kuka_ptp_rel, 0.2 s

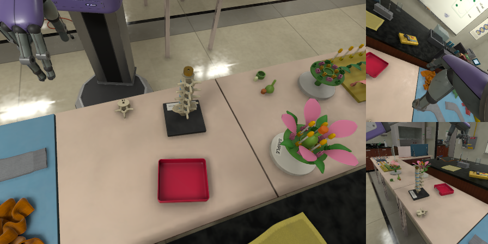R joints -23 113 158 -14 -79 21, 702 243 1256, 0 0 -100, 100 0 0, 93, tips 15 -7 122, 24 102 120, 6 103 123, -9 31 79, -19 32 71. Torso joints 705. Base. Camera 1023 482 1551, -51 4 -86, -1 100 6

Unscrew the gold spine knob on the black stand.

PTP_REL {A1 -2.64, A2 -0.53, A3 -5.4, A4 -1.51, A5 -0.11, A6 2.53}
GRIP(77.2)
SET_thumb({thumb_x 0.0, thumb_y 7.1, thumb_z 0.1})
SET_index({index_x 0.0, index_y -5.5, index_z 1.5})
SET_middle({middle_x 0.0, middle_y -6.9, middle_z 0.0})
